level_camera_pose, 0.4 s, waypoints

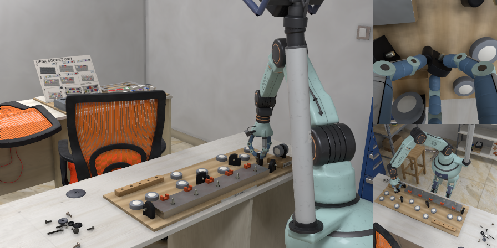R 335 687 1755, 0 100 0, -13 0 99, 28, tips 0 -22 146, 19 11 147, -19 11 146. Base. Camera 748, 0 30 95, 100 -2 0
R584672689500600500487500599028t500500500i500500500m500500500 B500500500

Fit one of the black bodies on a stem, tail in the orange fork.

R584672689500600500487500599018t500505500i496497500m504498500
